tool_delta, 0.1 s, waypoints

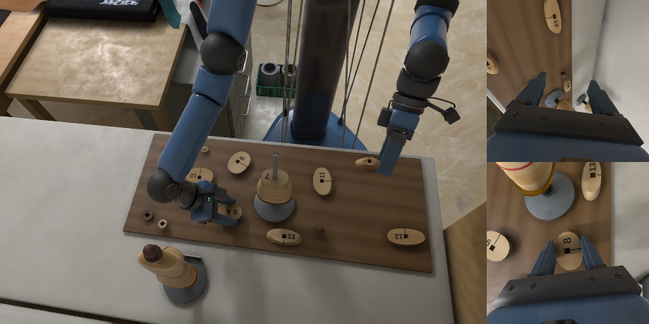R -92 856 318, 57 82 3, 5 0 -100, 47. L 273 688 363, -24 77 -59, -33 -64 -70, 79. Base. Camera 891, -6 88 48, 100 6 0

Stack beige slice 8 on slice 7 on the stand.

R524512476503490471491 L500500500 B500500501
